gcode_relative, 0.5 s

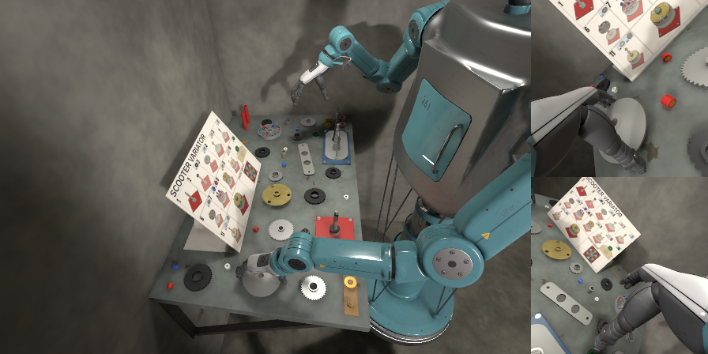R 342 -387 237, 0 0 -100, 100 -5 0, 96, tips 15 -12 123, 21 106 124, 4 106 125. L 597 171 13, 4 -1 -100, -95 30 -4, 96, tips 15 11 123, 21 -112 120, 4 -110 123. Base. Camera 538 545 757, 2 -73 -69, -99 9 -12

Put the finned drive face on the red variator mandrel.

T2 G91 G1 X-0.2 Y-0.1 Z6.3 A0.0 B0.0 C0.0 S89.0
T2 M100 (thumb) 0.1 -13.2 1.3
T2 M100 (index) -0.9 7.8 1.6
T2 M100 (middle) 0.0 5.2 0.9
